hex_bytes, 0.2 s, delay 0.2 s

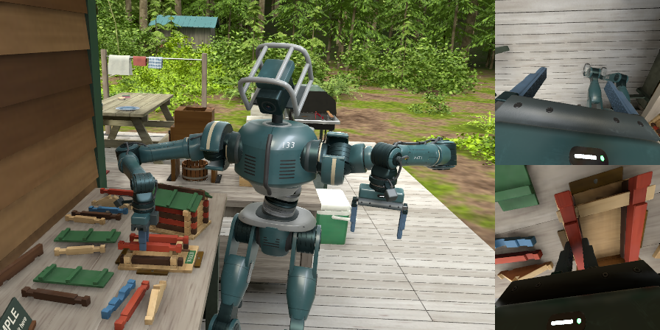R -306 643 1224, -2 100 1, 4 -1 100, 18. L 364 484 1048, 0 100 0, -96 0 28, 110. Base. Camera 722, 1 29 96, 100 -4 0

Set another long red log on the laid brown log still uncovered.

7E3808844800800800FF2800800800800800800000800800800
